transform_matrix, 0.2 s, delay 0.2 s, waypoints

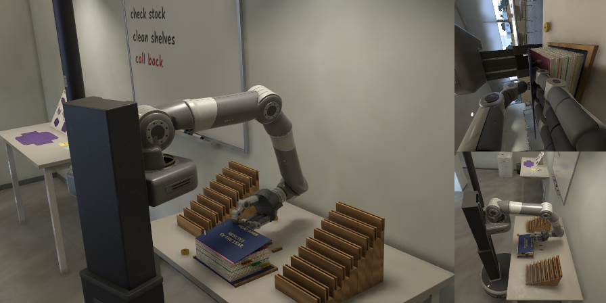R 368 -44 109, -96 17 -23, 21 -17 -96, 11, tips 0 -18 178, 30 11 189, 0 16 190, -30 18 191. Base. Camera -889 -1152 861, 71 64 -28, 66 -75 -6
matrix: 0.199 0.206 -0.958 0.368 0.972 -0.169 0.166 -0.044 -0.128 -0.964 -0.234 0.109; gripper: 0.011; thumb: 0.000 -0.018 0.178; index: 0.030 0.011 0.189; middle: 0.000 0.016 0.190; ring: -0.030 0.018 0.191
base: 0.000 0.000 0.000

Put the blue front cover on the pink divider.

matrix: 0.199 0.207 -0.958 0.377 0.972 -0.170 0.165 -0.058 -0.129 -0.963 -0.235 0.108; gripper: 0.007; thumb: 0.000 -0.014 0.176; index: 0.030 0.013 0.190; middle: 0.000 0.015 0.190; ring: -0.030 0.021 0.191
